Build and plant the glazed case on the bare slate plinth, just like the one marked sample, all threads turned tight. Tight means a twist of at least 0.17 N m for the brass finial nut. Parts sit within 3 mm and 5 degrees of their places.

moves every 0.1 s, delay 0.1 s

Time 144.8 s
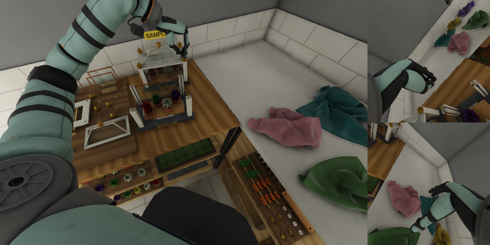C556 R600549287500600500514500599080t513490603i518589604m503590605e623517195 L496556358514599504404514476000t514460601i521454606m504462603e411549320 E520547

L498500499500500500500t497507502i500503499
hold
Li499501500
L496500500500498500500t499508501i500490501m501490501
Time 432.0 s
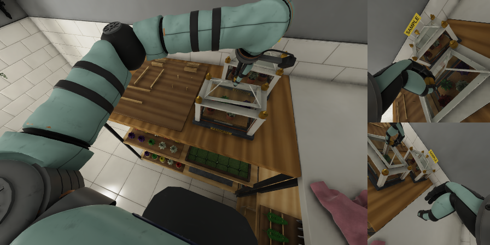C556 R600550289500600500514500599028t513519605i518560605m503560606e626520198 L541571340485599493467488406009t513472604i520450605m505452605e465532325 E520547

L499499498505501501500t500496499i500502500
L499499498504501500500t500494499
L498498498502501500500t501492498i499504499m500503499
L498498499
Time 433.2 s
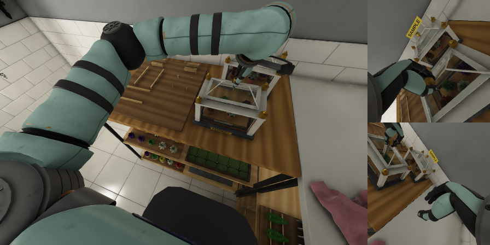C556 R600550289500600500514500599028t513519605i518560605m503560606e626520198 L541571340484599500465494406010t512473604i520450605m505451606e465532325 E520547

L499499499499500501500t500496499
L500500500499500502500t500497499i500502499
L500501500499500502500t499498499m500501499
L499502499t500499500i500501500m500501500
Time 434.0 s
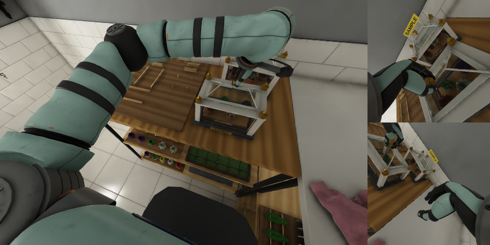C556 R600550289500600500514500599028t513519605i518560605m503560606e626520198 L541574340481598498466492407012t513474605i520449605m505450606e466532325 E520547

Lt500503500i499497500m500497500
Lt500506500i500494500m500492500
Lt500511500i500489500m500487500
Lt500509500
Li500494500m500494499
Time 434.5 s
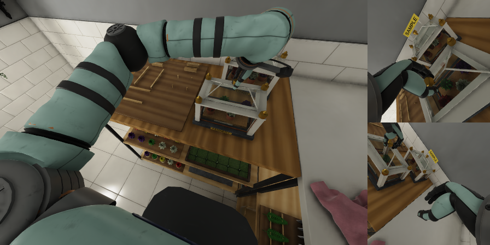C556 R600550289500600500514500599028t513519605i518560605m503560606e626520198 L541574340481598498466492406024t512479605i519442606m505442606e466533325 E520547

hold
L499498499
L500490499
L501480500i501499500m500499500
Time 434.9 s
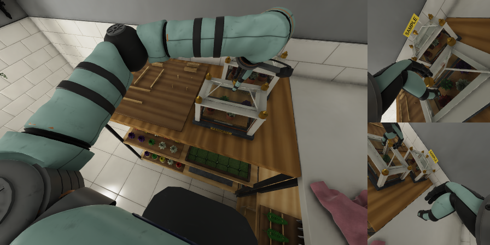C556 R600550289500600500514500599028t513519605i518560605m503560606e626520198 L541574340482598498466492406036t512485605i519437606m505437605e466532325 E520547

L489475500501501499500t500506500i501494500m500494500
L471475499501502498500t500512500i500488500m500488500
L457476499500503497500
L449478499500503497500e450494504
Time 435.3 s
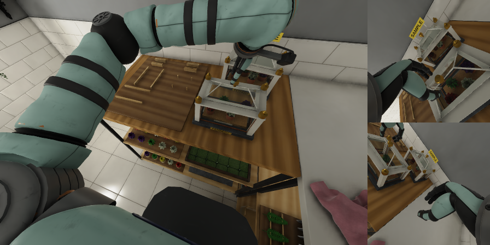C556 R600550289499600500514500599028t513519605i518560605m503560606e625520198 L536565340483599499464493407046t512490605i520431606m506431605e459527325 E520547

L446480498500503497500e447499501
L446482498500503498500
L446485499499503498500
L445487499499504497500
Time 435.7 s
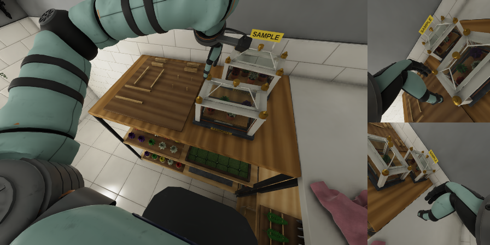C556 R600550289500600500514500599028t513519605i518560605m503560606e626520198 L514556340489599501459496409060t512497605i520425606m506425605e436525325 E520547

L444490498499504497500
L443493499499503498500
L443494499499503497500
L443495498499504497500
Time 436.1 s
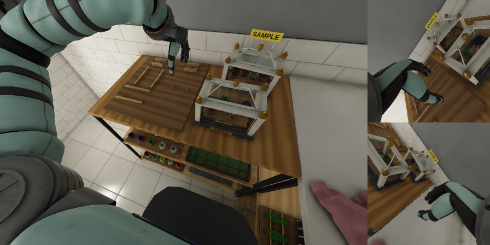C556 R600550289499600500514500599028t513519605i518560605m503560606e626520198 L490552340494600501454498411060t512497605i520425606m506425605e409526317 E520547

L445495498499504498500
L449495499499503498500
L460495499500502498500
L472496499500502499500
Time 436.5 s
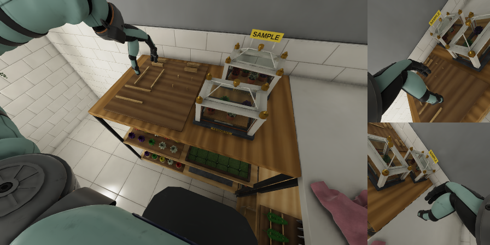C556 R601550289500600500514500599028t513519605i518560605m503560606e626520198 L467551340499600500449499414060t512497605i520425606m506425605e387524296 E520547

L485497499
L495498500500500500500
hold
hold
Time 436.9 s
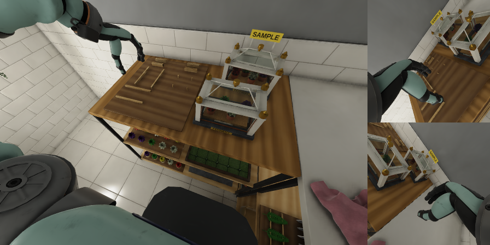C556 R601550289500600500514500599028t513519605i518560605m503560606e626520199 L459550340500600500447500415060t512497605i520425606m506425605e382520286 E520547

hold
hold
L500499498
L500499498
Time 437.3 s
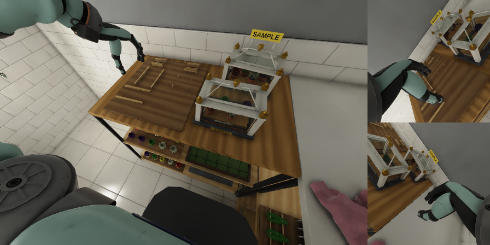C556 R601550289500600500514500599028t513519605i518560605m503560606e626520198 L459550340500600500447500415060t512497605i520425606m506425605e382520286 E520547

L500499498
hold
hold
hold
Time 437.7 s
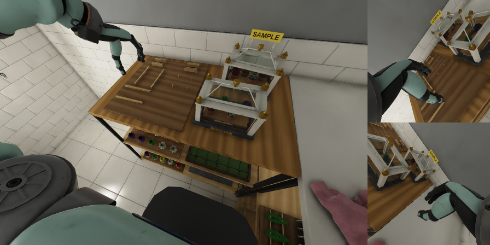C556 R601550289500600500514500599028t513519605i518560605m503560606e626520198 L459550340500600500447500415060t512497605i520425606m506425605e382520286 E520547

hold
hold
hold
hold
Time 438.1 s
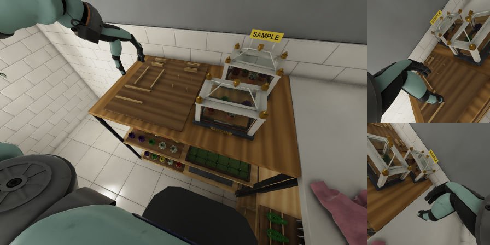C556 R601550289500600500514500599028t513519605i518560605m503560606e626520199 L459550340500600500447500415060t512497605i520425606m506425605e382520286 E520547

done
